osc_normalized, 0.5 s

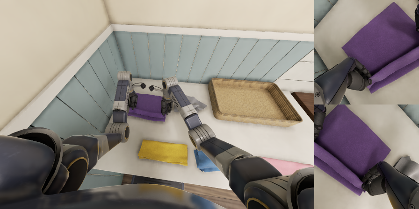R 475 20 35, -65 1 -76, 76 3 -65, 0, tips 15 37 125, 21 52 125, 4 51 125, -13 47 122, -28 50 109. L 490 235 35, -65 1 -76, -76 4 65, 2, tips 15 -36 125, 21 -52 126, 4 -54 125, -12 -48 122, -27 -50 110. Base. Head 8 55. Camera 106 11 661, 57 8 -82, 14 -99 0

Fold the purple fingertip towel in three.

[0.003, 0.002, 0.003, 0.003, -0.023, 0.005, 0.24, -0.011, -0.172, 0.022, 0.002, 0.155, 0.009, -0.001, 0.143, 0.006, 0.003, 0.140, -0.003, 0.006, 0.143, 0.001, 0.002, -0.001, 0.005, -0.013, -0.014, 0.000, 0.23, -0.006, 0.187, 0.026, 0.000, -0.174, 0.007, 0.000, -0.131, 0.005, 0.001, -0.140, -0.005, 0.004, -0.138, 0.000, 0.000, 0.000, 0.000, 0.000, 0.000]
